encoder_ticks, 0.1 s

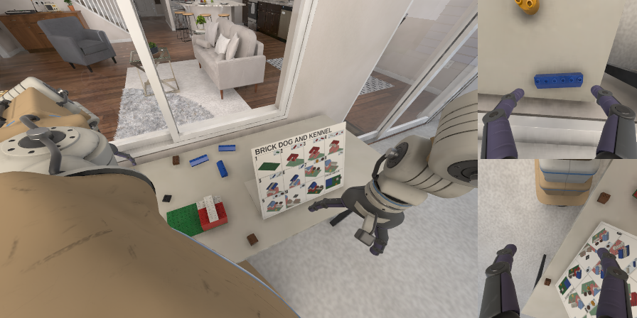R joints 115 -3 -106 95 -70 22 99, 344 -40 243, 0 0 -100, 0 100 0, 126, tips 0 -74 146, 0 74 147. L joints 79 92 -148 46 -27 41 52, 50 780 58, 0 0 -100, -95 31 0, 109, tips 0 63 146, 0 -62 147. Torso joints 494. Base. Head 42 48. Camera 78 57 642, 50 44 -75, 67 -74 0
3355,2017,839,3132,1247,2297,3169,126,0,-74,146,0,74,147,2948,3093,369,2570,1742,2513,2638,109,0,63,146,0,-62,147,494,0,0,2048,2525,2595

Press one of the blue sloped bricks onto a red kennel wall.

3355,2017,839,3132,1247,2297,3169,126,0,-74,146,0,74,147,2766,3058,369,2567,1992,2536,2842,109,0,63,146,0,-62,146,494,0,0,2048,2523,2595
